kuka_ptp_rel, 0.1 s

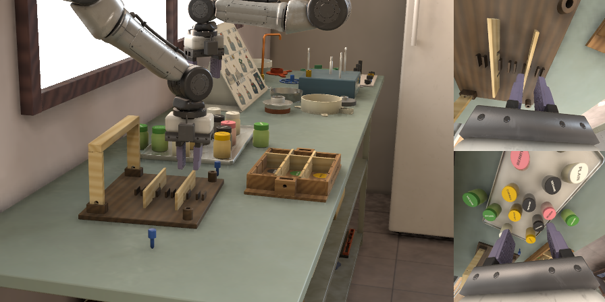R joints -16 4 -16 110 -1 -94 44, 280 -159 199, 0 0 -100, -47 -88 0, 59. L joints 26 42 -125 102 1 -54 -132, 53 245 88, 0 0 -100, -91 -41 0, 22. Torso joints 672. Base. Camera -806 1523 539, 50 -83 -27, -85 -52 2

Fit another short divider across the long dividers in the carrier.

R: PTP_REL {A1 -0.01, A2 -0.01, A3 -0.01, A4 -0.29, A5 -0.01, A6 0.29, A7 0.01}
L: PTP_REL {A1 -0.37, A2 -0.47, A3 0.11, A4 -1.64, A5 -0.07, A6 1.10, A7 0.16}
SET_torso({t1 1.6})
